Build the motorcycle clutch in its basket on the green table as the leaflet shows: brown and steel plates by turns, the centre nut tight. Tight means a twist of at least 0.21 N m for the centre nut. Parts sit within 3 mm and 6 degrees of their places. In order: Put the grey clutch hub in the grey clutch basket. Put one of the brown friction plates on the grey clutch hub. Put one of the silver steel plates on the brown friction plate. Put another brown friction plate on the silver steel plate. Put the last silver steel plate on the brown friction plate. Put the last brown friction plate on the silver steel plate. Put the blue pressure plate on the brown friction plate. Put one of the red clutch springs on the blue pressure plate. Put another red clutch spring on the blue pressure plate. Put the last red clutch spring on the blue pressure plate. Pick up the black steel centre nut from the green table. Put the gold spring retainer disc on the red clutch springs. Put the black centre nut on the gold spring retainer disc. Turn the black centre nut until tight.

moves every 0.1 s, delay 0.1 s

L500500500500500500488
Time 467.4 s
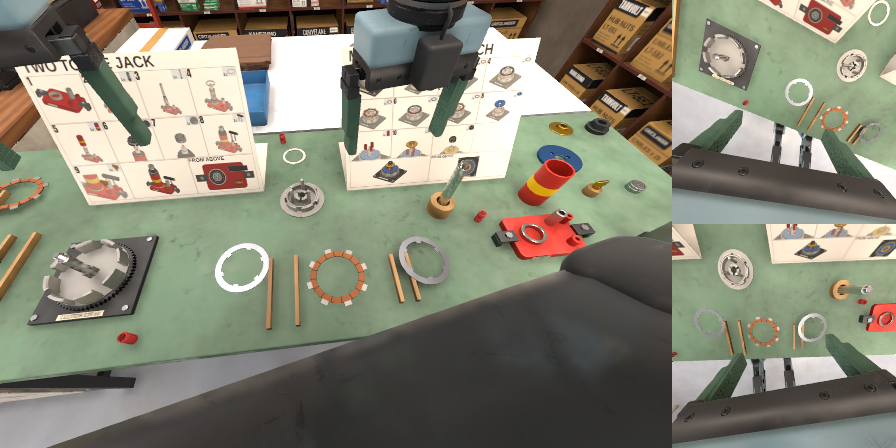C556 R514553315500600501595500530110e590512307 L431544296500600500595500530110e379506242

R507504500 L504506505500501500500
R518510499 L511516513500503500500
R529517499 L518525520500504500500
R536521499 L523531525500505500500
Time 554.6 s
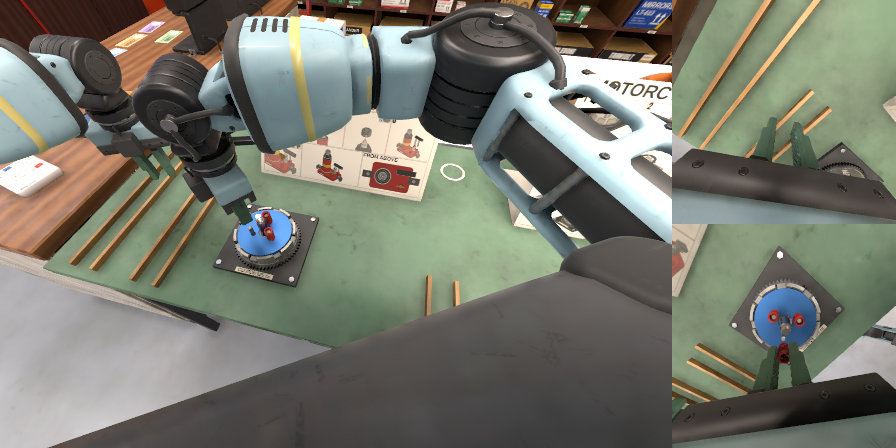C556 R453595313500600501561500421015e530533312 L402599343500600500596500527021e396539267

R500517500
R500515500
R500515500
R500515500e500505500
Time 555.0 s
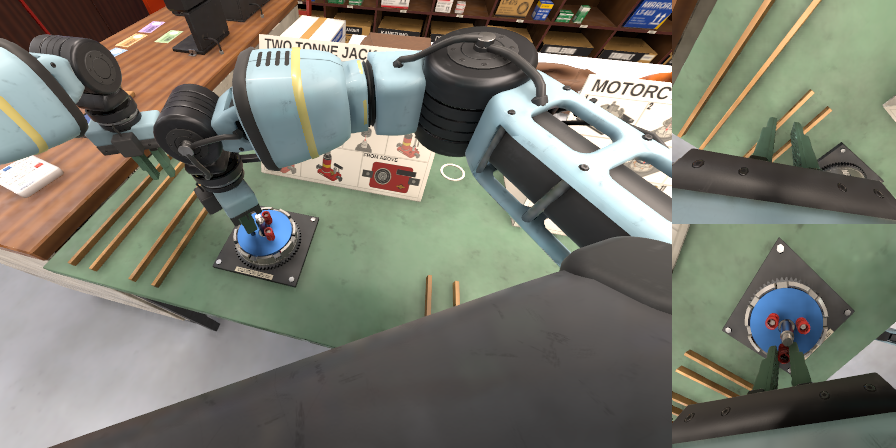C556 R453602314500600501561501421015e529538312 L402599343500600500596500527021e396539267

R500510500e500502500
R500503500
hold
hold
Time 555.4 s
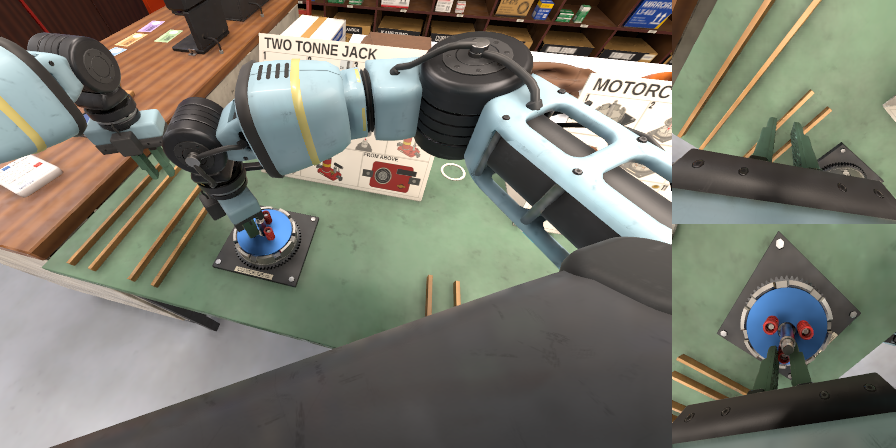C556 R453605313500600501561501421015e529539312 L403598343500600500596500527021e396538267

R500500500500500500510
R500500500500500500506
R500497500
R500485500
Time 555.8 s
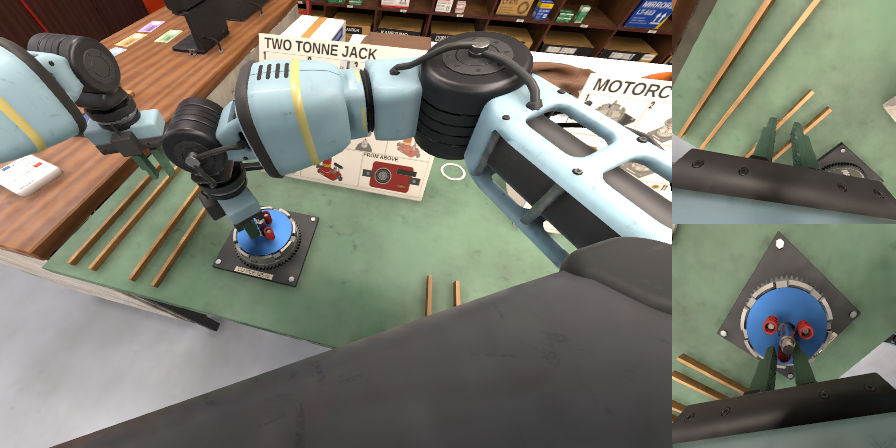C556 R453605313500600501561501421021e529539312 L402598343500600500596500527021e396538267

R501471500
R505463501500497500500
R513461503500493500500 L502499500
R527468507500489500500 L514494498
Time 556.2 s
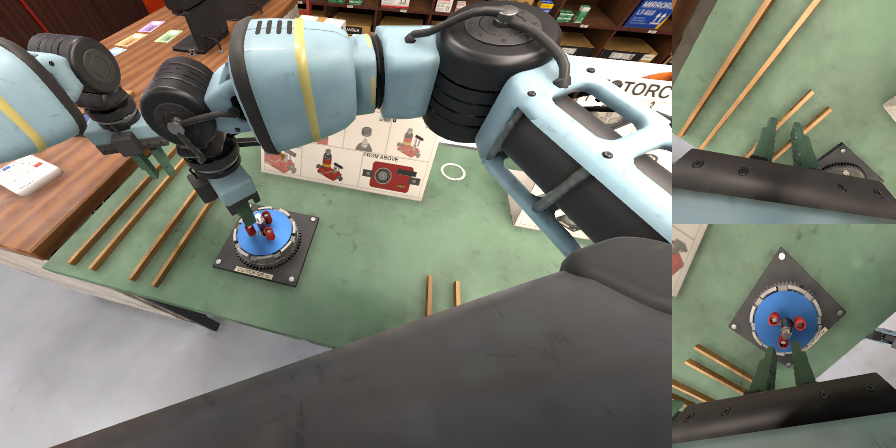C556 R455592314500600501564501423021e531533312 L403598343500600500596500527021e396538267

R541477511500486500500 L529488496e500489498
R549485513500484500500 L540482494e502485499
R551488513500484500500 L546479494e507483502
R551492512499484499500 L548479493
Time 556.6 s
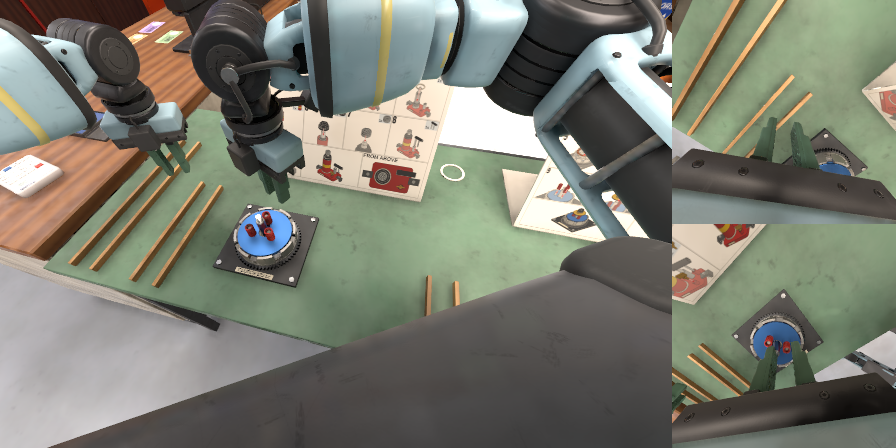C556 R473583319499600502579502439021e547527316 L416593341500600500596500527021e396535267

R551492513499484499500 L548477493
R551494513500484499500 L548478492
R551495513500485500500e547500494 L548478493
R551495513499485500500 L548481493
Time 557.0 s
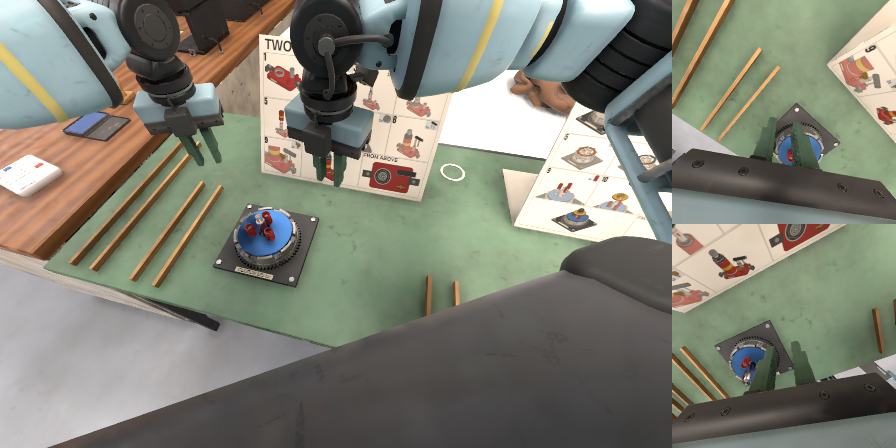C556 R496580324499600501592501460021e570527316 L437584338499600500596501527021e401529269

R551496513499484499500 L547483493501500499500
R551497513500484499500 L538490494
R551496513500484500500 L527494496
R551497513500484500500e541502481 L514498497e506500501
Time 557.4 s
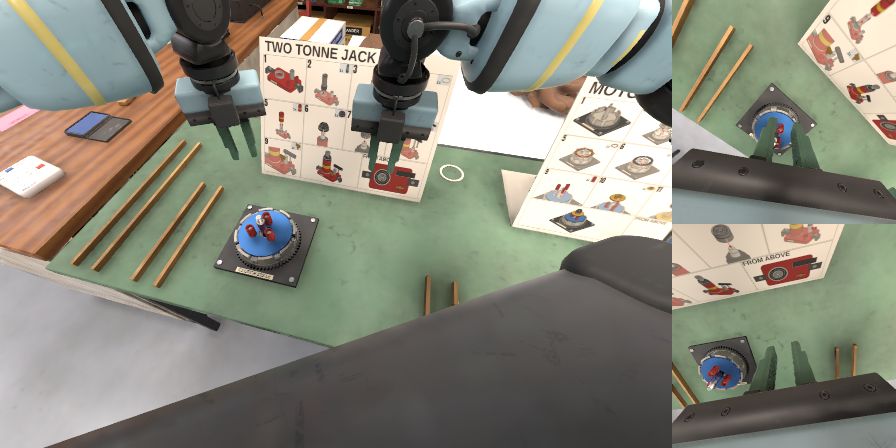C556 R518579330499600501599501483021e590530311 L455578335500600501596500527021e410526273

R551497513500484499500e537501479 L504499499e502497500
R550497512500485499500
R547497512500486499500
R538499510500488499500
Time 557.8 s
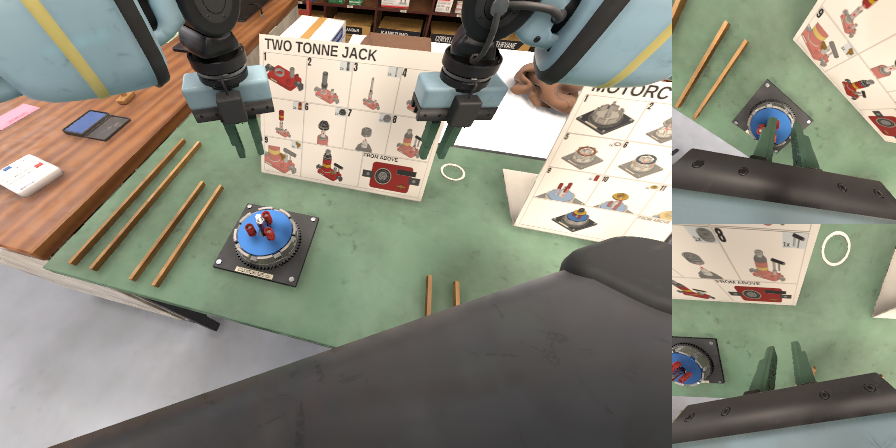C556 R541577335499600500600501506021e608530302 L458576335500600500596500527021e412524273

R527500507500491499500
R514500504
R504500501500499500500
R500500500
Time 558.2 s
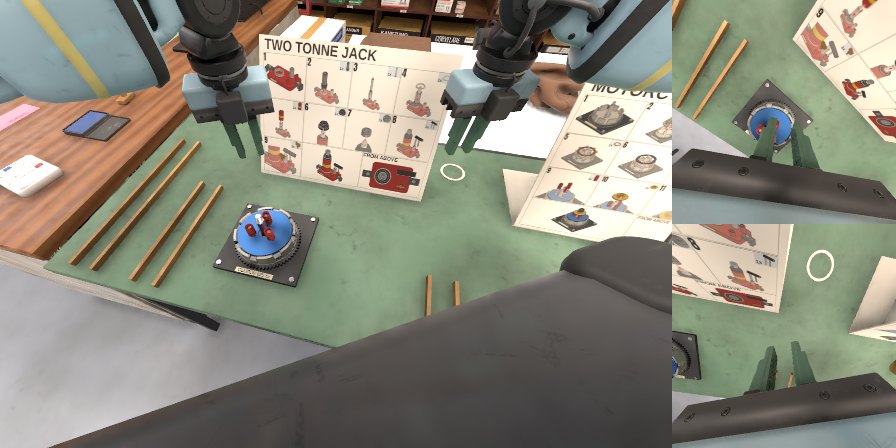C556 R551576338500600500599500517021e615532297 L458577335500600500596500527021e412524273

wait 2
B500498498
B499496496
B498494493
B498491489
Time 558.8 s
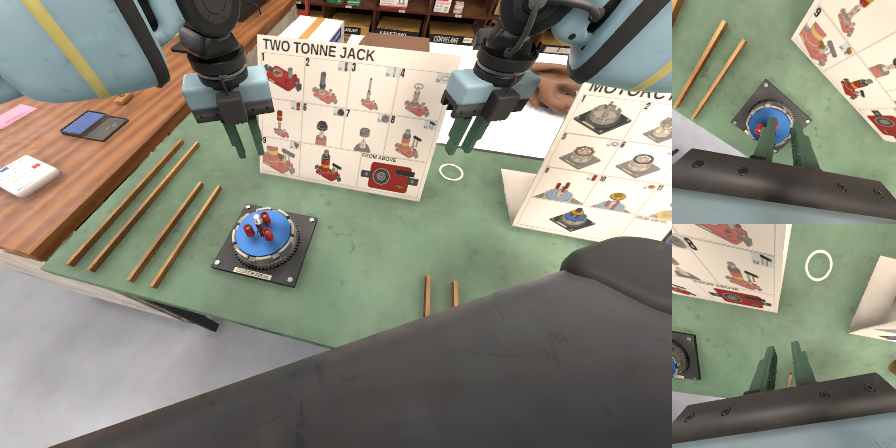C556 R551576338500600500599500517021e615532296 L458577335500600500596500527021e412524273

B497488486
B497486483
B496483480
B495481477
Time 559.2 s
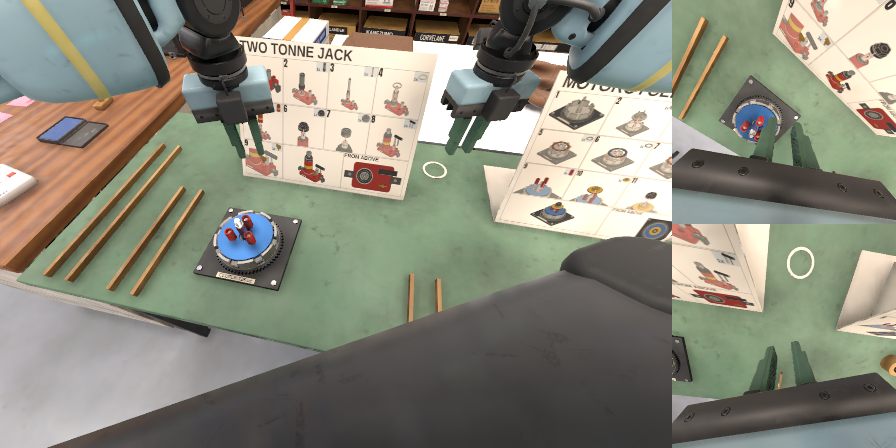C556 R551576338500600500599500517021e615532296 L458577335500600500596500527021e412524273

B494479475
B494477473
B494475470
B493473467
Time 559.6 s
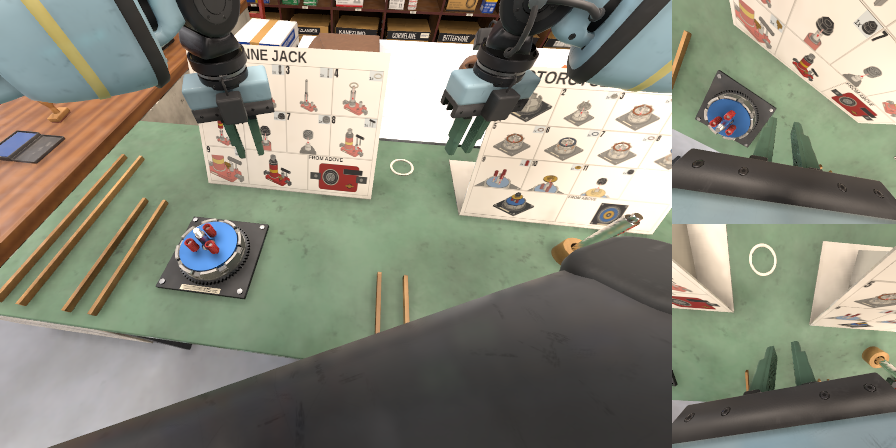C556 R551576338500600500599500517021e615532297 L458577335500600500596500527021e412524273

B492471465
B492469463
B492467461
B491466460
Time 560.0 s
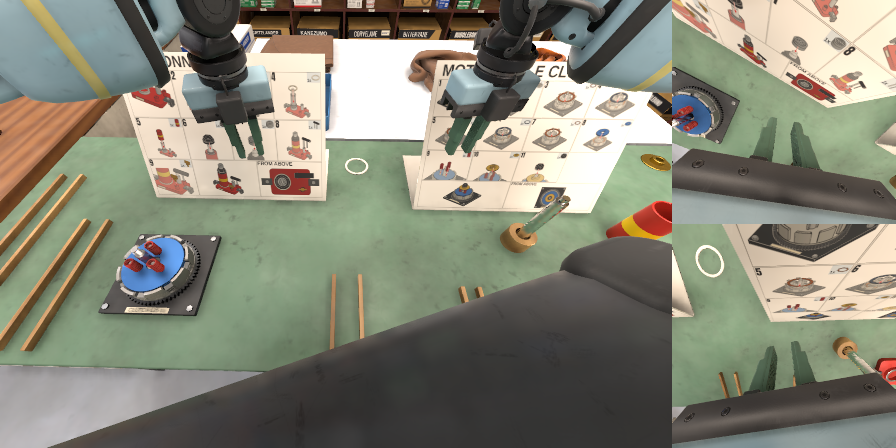C556 R551576338500600500599500517021e615532296 L458577335500600500596500527021e412524273

B491465459
B490464457
B490463455
B490463455
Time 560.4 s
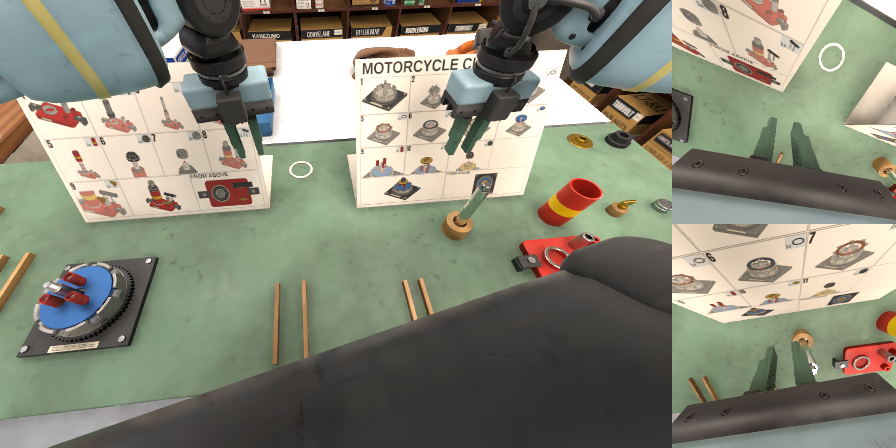C556 R551576338500600500599500517021e615532296 L458577335500600500596500527021e412524273

B490462455
B489461454
B489461453
B489462453
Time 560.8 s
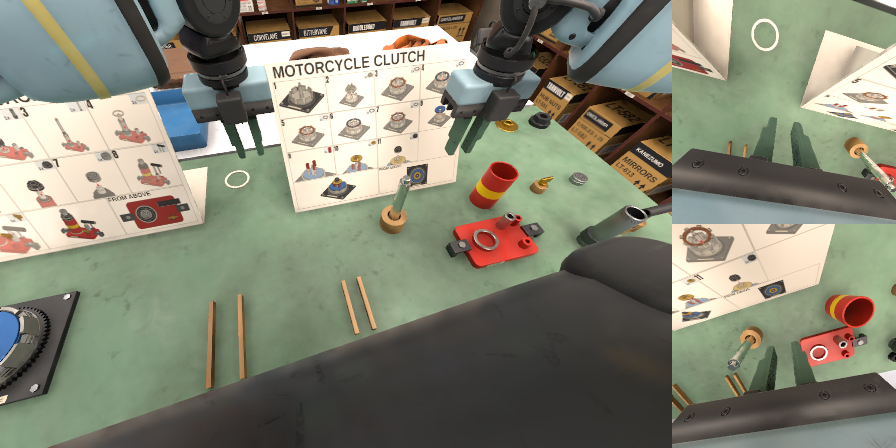C556 R551576338500600500599500517021e615532296 L458577335500600500596500527021e412524273

B490462453
B490461454
B490462455
B490463456
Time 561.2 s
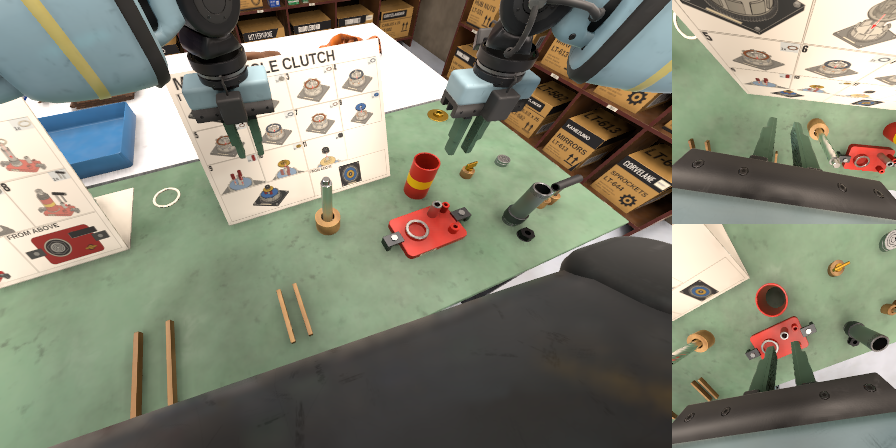C556 R551576338500600500599500517021e615532296 L458577335500600500596500527021e412524273

B490464456
B490465457
B491465459
B491467461
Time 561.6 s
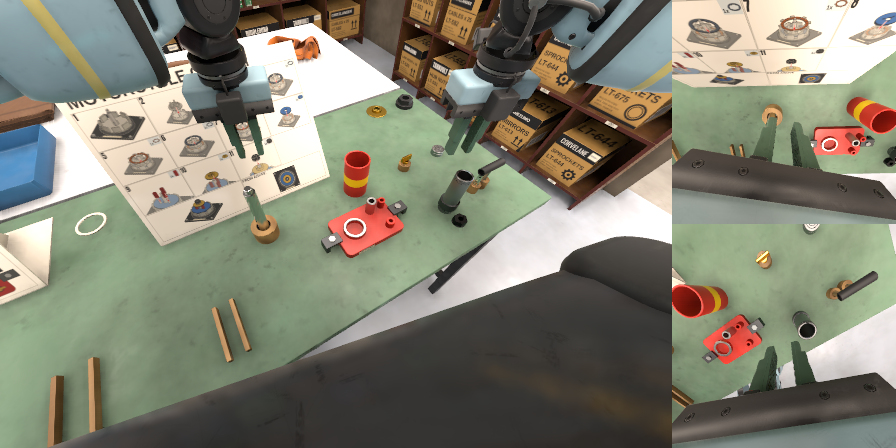C556 R551576338500600500599500517021e615532296 L458577335500600500596500527021e412524273

B492469463
B492470464
B493472466
B493474469
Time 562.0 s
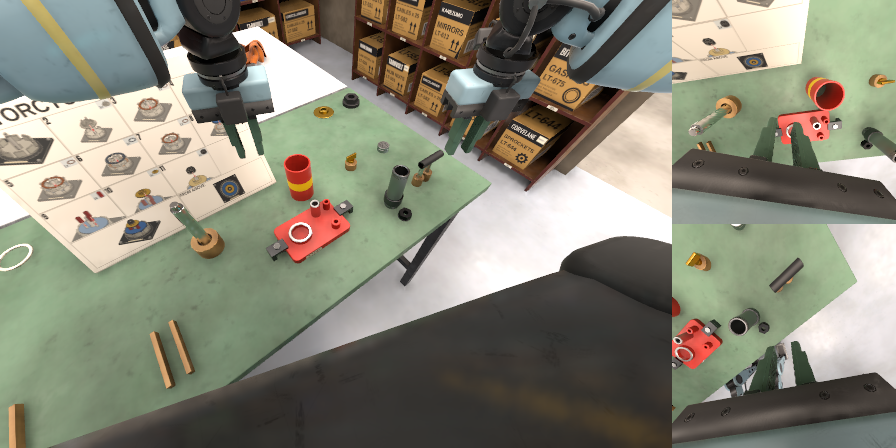C556 R551576338500600500599500517021e615532296 L458577335500600500596500527021e412524273

B494476471
B495478474
B495480476
B495482479
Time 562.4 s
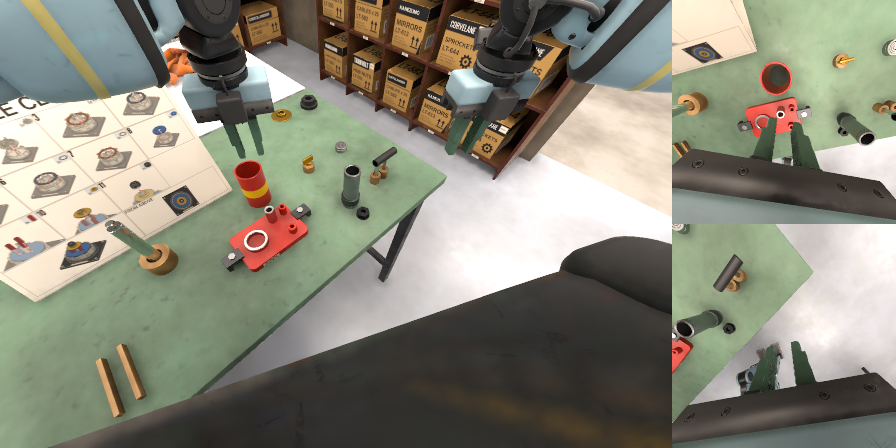C556 R551576338500600500598500517021e615532297 L458577335500600500596500527021e412524273

B496485482
B497487485
B498490488
B499492491
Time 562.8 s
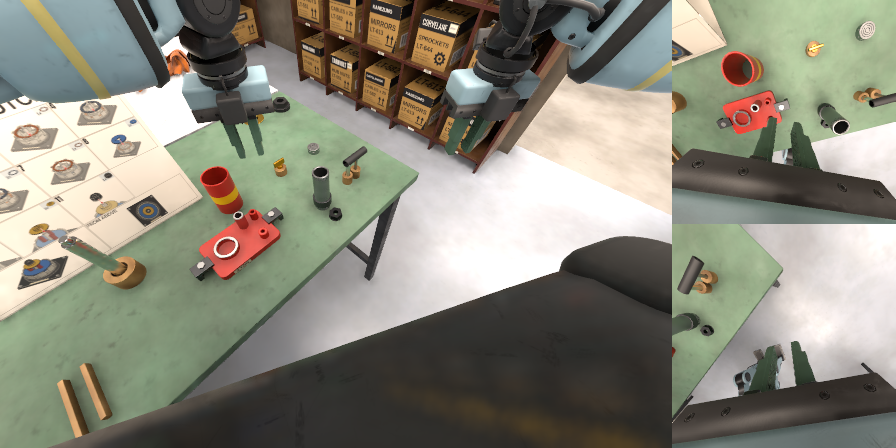C556 R551576338500600500598500517021e615532297 L458577335500600500596500527021e411524273

B499495494
hold
hold
hold
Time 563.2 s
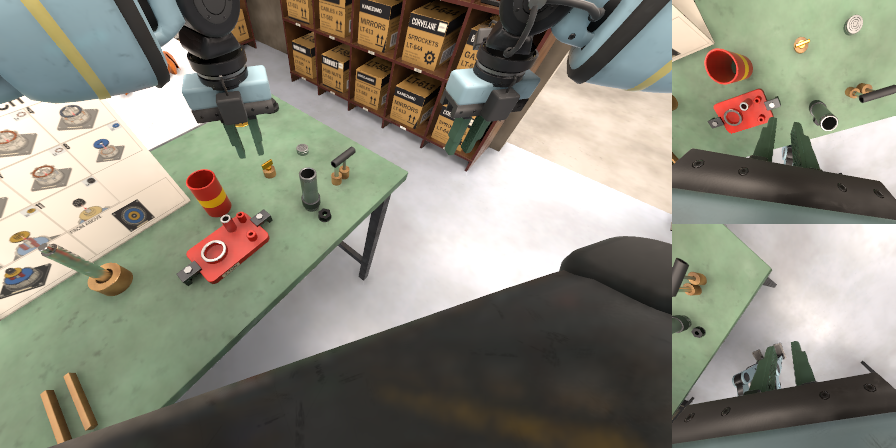C556 R551577338500600500598500517021e615532296 L458577335500600500596500527021e411524273

hold
hold
hold
hold
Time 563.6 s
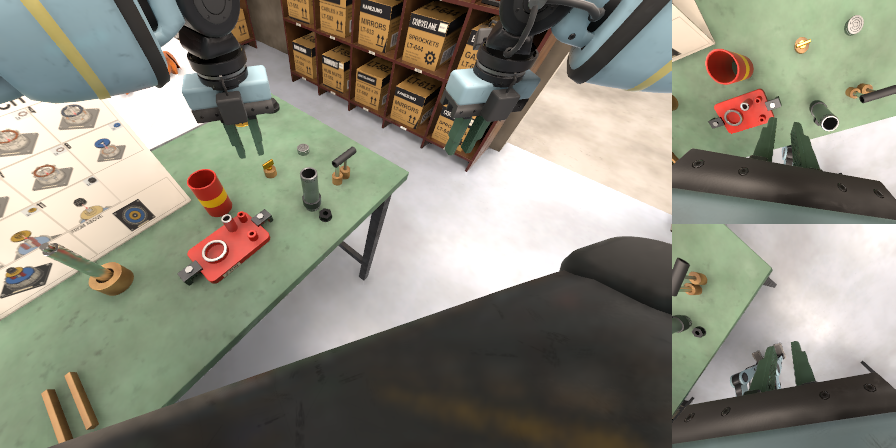C556 R551577338500600500599500517021e615532296 L458577335500600500596500527021e412524273

L511505495503499501519
L522511489507497502500
L531515485509496503500
L536518485510496503500
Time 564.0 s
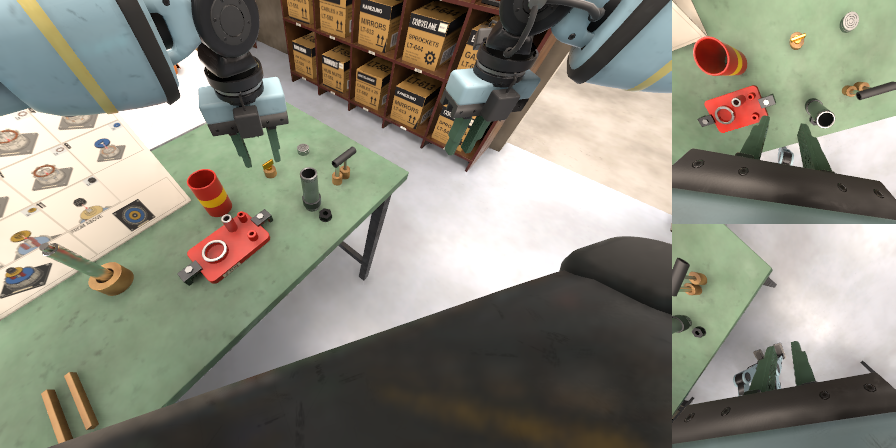C556 R551576338500600500599500517021e615532296 L464580331498600507595500530040e411524273

L538521486511496504500
L537524488511496504500e522498506
L536528491511496504500
L533531495511496504500
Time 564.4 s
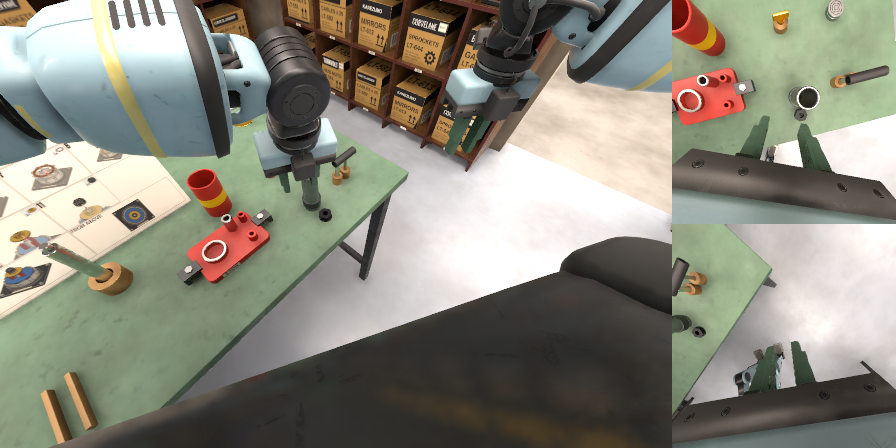C556 R551576338500600500599500517021e615532296 L482591325490596525593500537040e422524276

L526534499511496504500
L519535503510496504500
L512530505508497503500
L507522506505498502500
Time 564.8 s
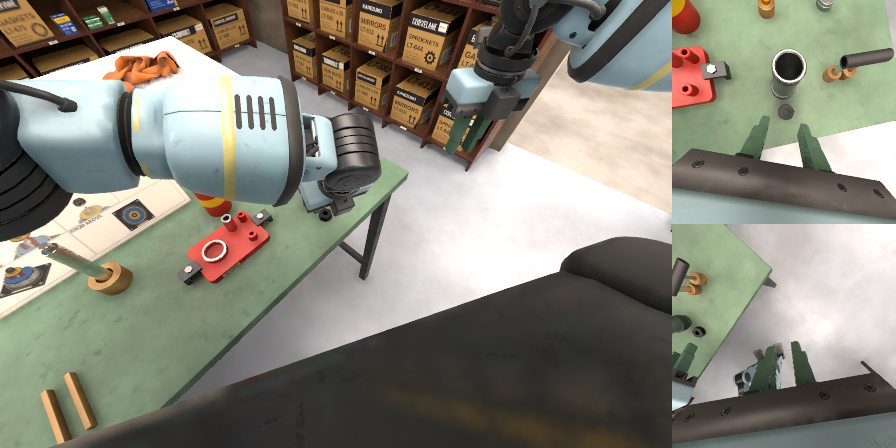C556 R551576338500600500599500517021e615532296 L491605325483592536591500542040e431529278

L503511503503499501500
Le503499500
hold
L500500501
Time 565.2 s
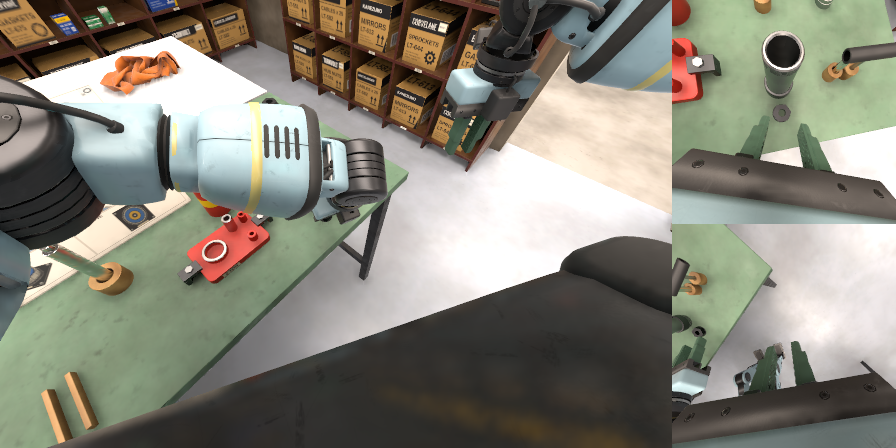C556 R551577338500600500599500517021e615532297 L492609327481590540590500543040e436533279

hold
L500500500
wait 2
L495510504
L491519507
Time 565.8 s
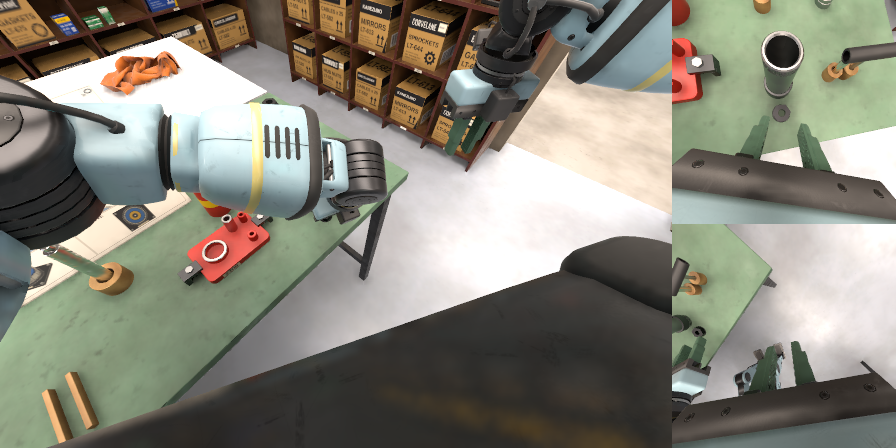C556 R551577338500600500599500517021e615532297 L492609327481590540590500543040e436533279

L493520507
L496515506500499500500
L497513505
L497511505e504505501
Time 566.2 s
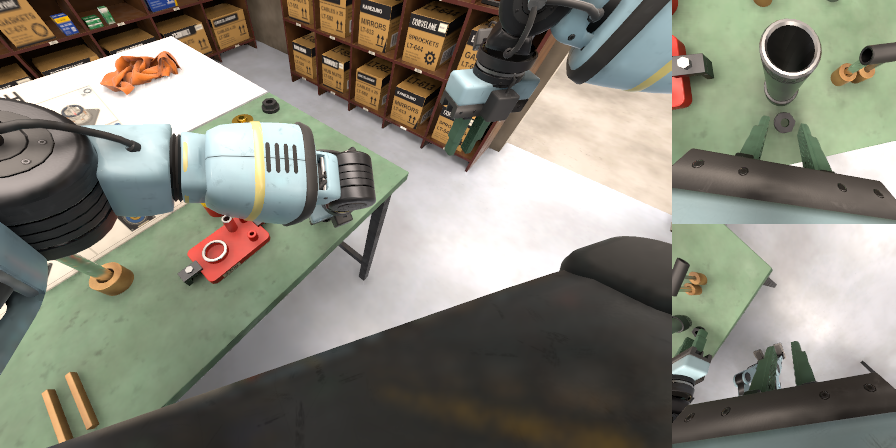C556 R551577338500600500599500517021e615532296 L489618330481590539590500544040e435539280

L499507503
hold
hold
L500501500500500500475
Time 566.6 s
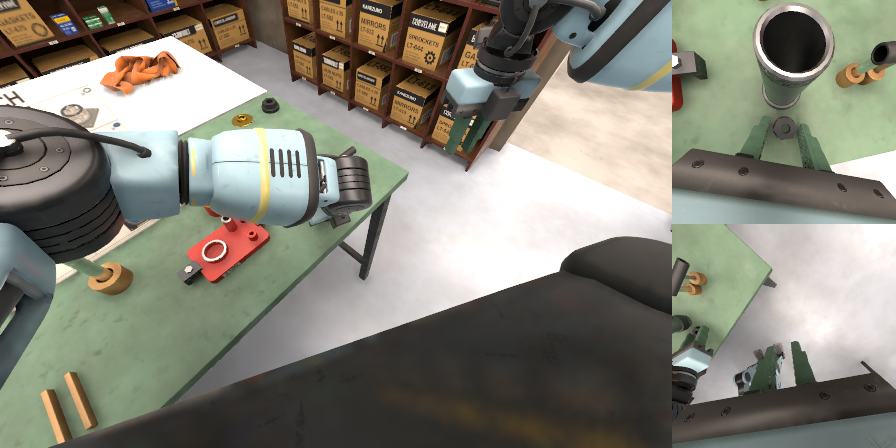C556 R551576338500600500599500517021e615532296 L489620331481590539590500544040e436539280

hold
hold
hold
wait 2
L496498493
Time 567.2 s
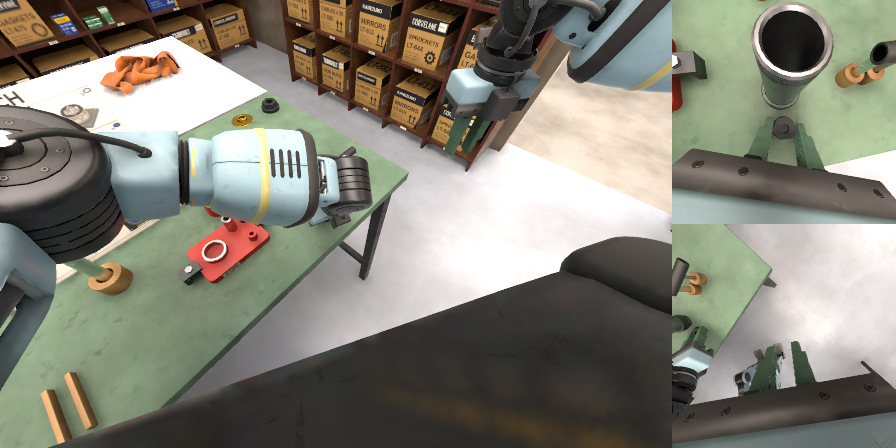C556 R551576338500600500599500517021e615532296 L489620331481590540590500544029e436539280

L491496486
L487496483
L485498480
L484499479
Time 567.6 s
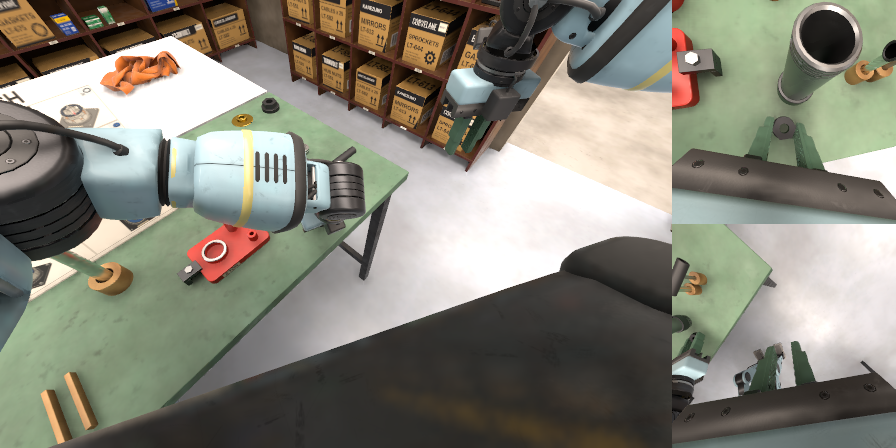C556 R551576338500600500599500517021e615532296 L485619326481590540590500544029e431537279

L484501479e484492497
L487503483
L491504487
L495503493
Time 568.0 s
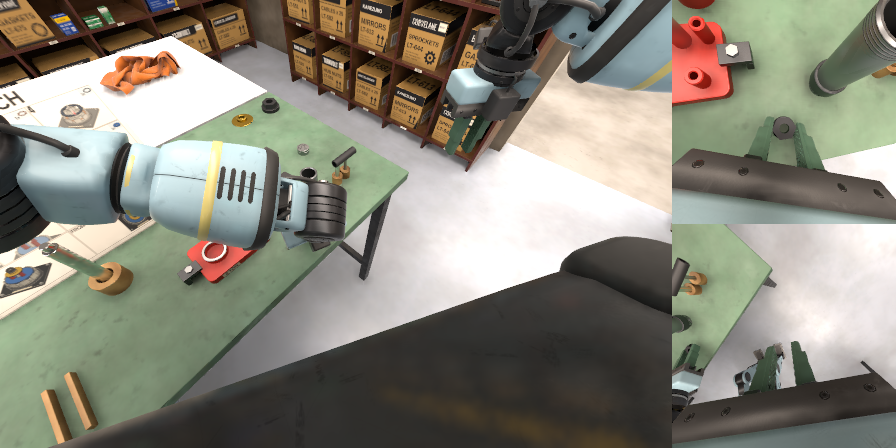C556 R551576338500600500599500517021e615532296 L479619317481590540590500544029e424534278

L498501498500500500511
hold
hold
hold
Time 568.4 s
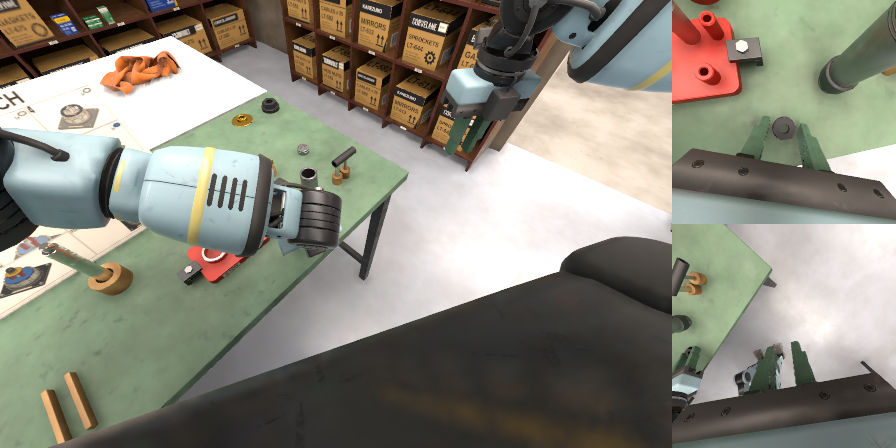C556 R551576338500600500599500517021e615532296 L477620315481590540590500544040e422534277

L500500500499501500500
L500499500494502498500
L500498500489503495500
L499498501486504494500
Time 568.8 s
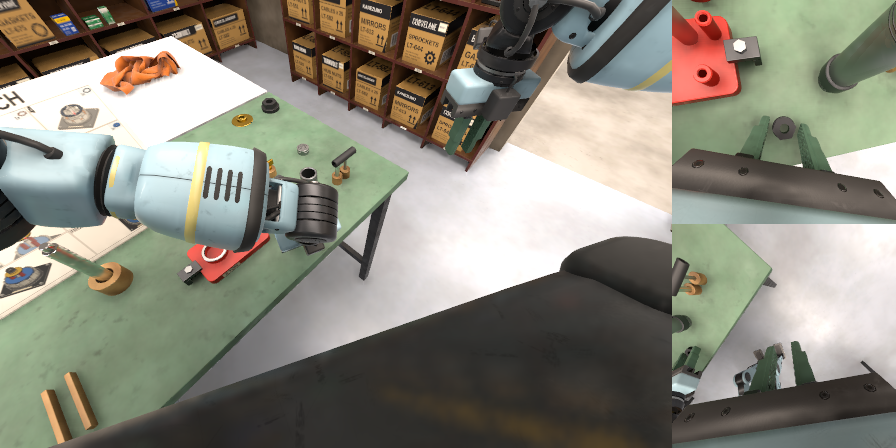C556 R551576338500600500599500517021e615532296 L477619315485594532591500542040e420534277

L499498501484504494500
L499497500484504493500
L499497500484504493500e495506499
L500498501486504495500
